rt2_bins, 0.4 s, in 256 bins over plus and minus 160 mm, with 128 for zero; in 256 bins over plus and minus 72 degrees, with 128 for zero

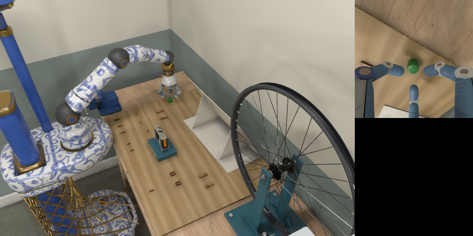R 624 154 57, 0 -1 -100, 100 -1 0, 40, tips 0 -28 133, 24 14 133, -24 14 133. Base. Camera 87 -1176 1140, 30 69 -66, 90 -43 -4

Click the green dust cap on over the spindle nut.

0 126 128 108 128 128 128 184 128 128 128 128 128 128 128 128 128 128 128 128
